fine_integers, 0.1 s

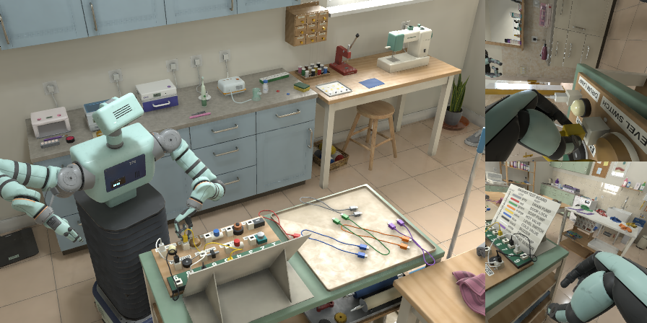R 429 -335 245, 0 50 -86, 100 0 0, 16, tips 12 20 104, 13 59 105, 6 36 62. L 496 32 67, 53 -25 -81, 31 95 -9, 4, tips 13 -28 104, 13 -52 105, 5 -38 53. Base. Camera 1722 -656 1320, -65 52 -55, 64 77 -2
42944,-33463,24510,-19277,-19228,-5249,1568,1248,1966,10406,1293,5938,10542,568,3650,6199,49566,3215,6695,3623,25124,-2409,436,1270,-2798,10391,1286,-5209,10491,527,-3779,5321,0,0,0

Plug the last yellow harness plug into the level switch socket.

43007,-33448,24500,-19285,-19232,-5230,1572,1258,1964,10402,1216,5990,10577,566,3654,6214,49525,3227,6111,3630,25131,-2394,0,1768,-5741,8944,1904,-2154,8845,518,-3731,5348,1,5,4
